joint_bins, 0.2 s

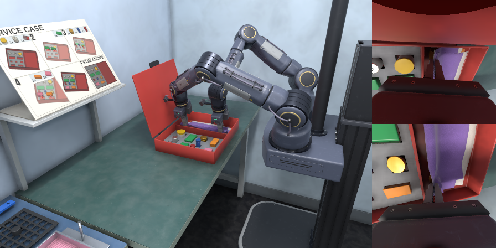R joints -20 61 22 98 -55 63 78, 396 8 55, 0 -26 -97, 1 -97 26, 2. L joints -3 66 20 66 -29 54 29, 590 8 55, 0 -26 -96, 0 -96 26, 2. Torso joints 485. Base. Camera 7 1180 657, 40 -81 -42, -90 -43 -3

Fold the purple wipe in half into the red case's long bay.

129 130 127 129 127 125 129 7 127 129 126 128 127 126 129 7 128 128 128 128
